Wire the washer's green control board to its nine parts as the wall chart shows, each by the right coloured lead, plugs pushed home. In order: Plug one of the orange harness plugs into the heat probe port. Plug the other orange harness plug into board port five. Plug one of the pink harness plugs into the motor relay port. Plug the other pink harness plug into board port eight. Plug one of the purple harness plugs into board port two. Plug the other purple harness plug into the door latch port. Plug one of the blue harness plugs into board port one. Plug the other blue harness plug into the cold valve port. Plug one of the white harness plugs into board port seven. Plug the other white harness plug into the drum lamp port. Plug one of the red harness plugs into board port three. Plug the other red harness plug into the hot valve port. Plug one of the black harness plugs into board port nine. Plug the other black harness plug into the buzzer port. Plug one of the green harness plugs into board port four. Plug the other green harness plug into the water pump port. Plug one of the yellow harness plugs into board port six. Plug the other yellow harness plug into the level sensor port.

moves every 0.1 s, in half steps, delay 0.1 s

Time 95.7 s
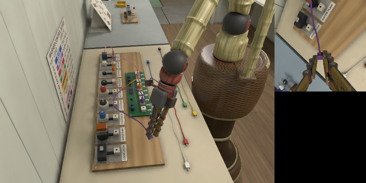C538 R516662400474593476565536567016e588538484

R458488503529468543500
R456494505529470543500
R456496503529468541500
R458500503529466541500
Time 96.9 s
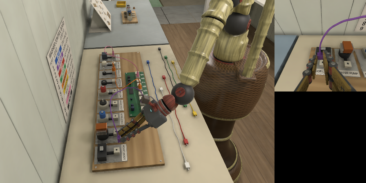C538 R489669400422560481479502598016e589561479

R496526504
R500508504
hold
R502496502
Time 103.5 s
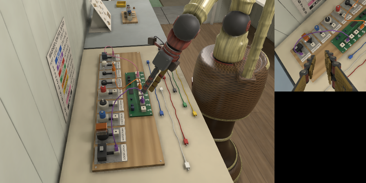C538 R514633433463592508559517579027e601525501

R542536579459542453500
R542546577457540457500
R540556575457538461500
R536568569457538467500
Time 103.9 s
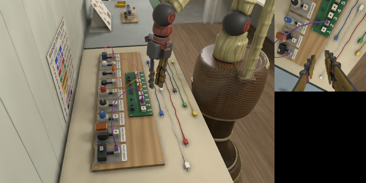C538 R523641449495599485584512553027e600523513

R530580563459538471500
R525594553465536477500
R519604543470532483500
R515604528478524489500
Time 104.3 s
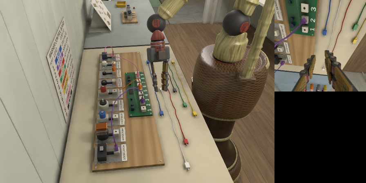C538 R528656460508591458596505528027e597528521

R510596518484516494500
R508580510492510496500
R506564506496506498500
R504542502
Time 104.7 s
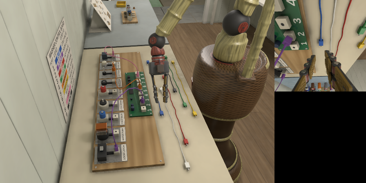C538 R530679465507582443599499512027e588541522

R504526502500502502500
R502510502
hold
hold
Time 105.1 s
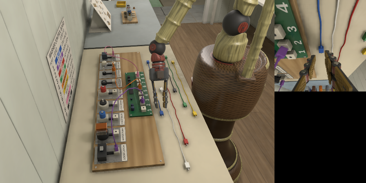C538 R531687465506582443599500510027e585545521

R504500502
R504506502
R504514502500498500500
R504520500
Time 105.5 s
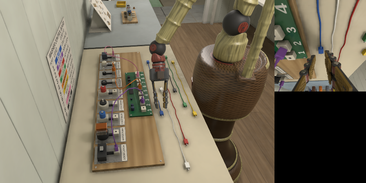C538 R531687466506582443599500510027e585546521

R504520500
R504516502
R504510502
R502506502
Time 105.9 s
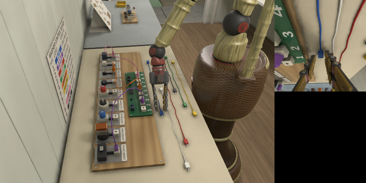C538 R531692465507582443599500511027e583549521

hold
hold
hold
R502496502500500502473
hold
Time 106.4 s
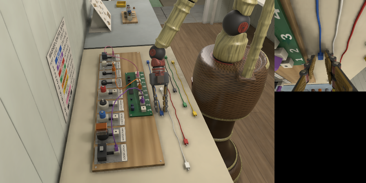C538 R531693465507582443599500511027e582549520

Re484498494
hold
hold
hold
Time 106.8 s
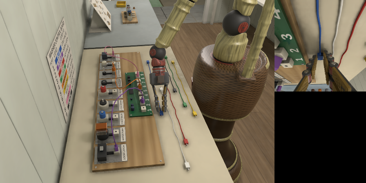C538 R531693466506582443599500511018e582549520

hold
hold
hold
hold
R502482500
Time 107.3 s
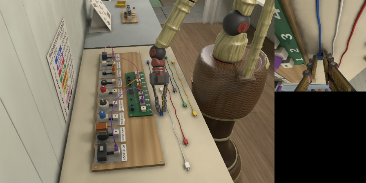C538 R531693466506582443599500511016e582549520

R502462498
R502434492500498500500
R503420478502496498500
R503436448510488498500
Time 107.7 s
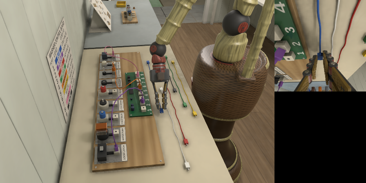C538 R531686465506582443599500511016e586544521

R508464426520476499500
R509484448530468501500
R506486488538464503500
R508484514542462507500
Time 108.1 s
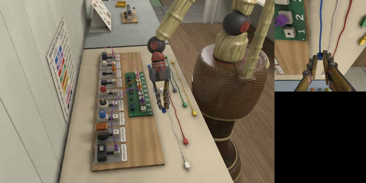C538 R532677453514589457597497526016e585537513

R507480520544464511500
R506482518546466517500
R504484516545468521500
R500484516543470525500
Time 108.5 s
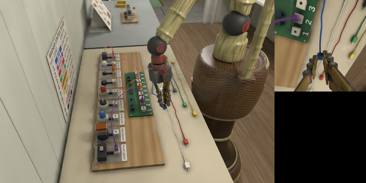C538 R533675456515598486588493547016e586533505

R498486518543470527500
R497486520541470531500
R495486520537468535500
R494486518533466537500
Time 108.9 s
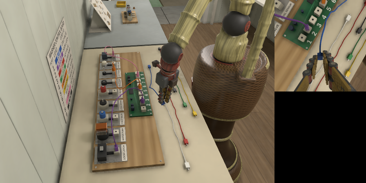C538 R532672459492597523576491565016e591532497

R490486516529466537500
R488488518525464539500
R486490516519460538500
R484492514515456536500
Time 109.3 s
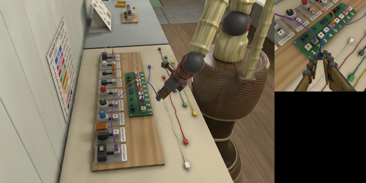C538 R529670462464586536562493578016e599534494

R482494514511452534500
R478496511507450530500
R476500509505448526500
R474506505501450520500
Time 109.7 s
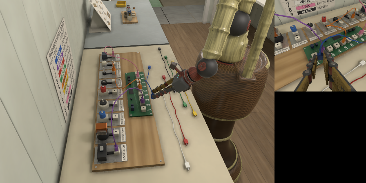C538 R524668464430567523530498596016e605537499

R472514503500452516500
R472524503498462508500e495526530
R474532503498472504500e478522507
R482530504500484502500e472516493
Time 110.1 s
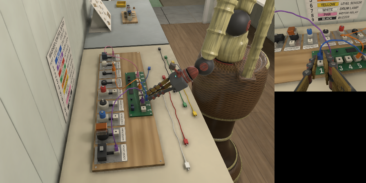C538 R518671463419558500499499600016e607542507

R490522506500492500500e480514491
R498510508e488508494
R502502508
hold
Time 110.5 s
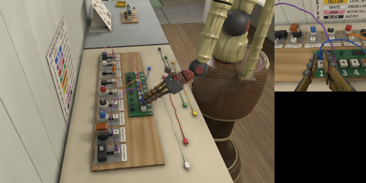C538 R514677463419558491489500599016e603545506

hold
hold
hold
hold
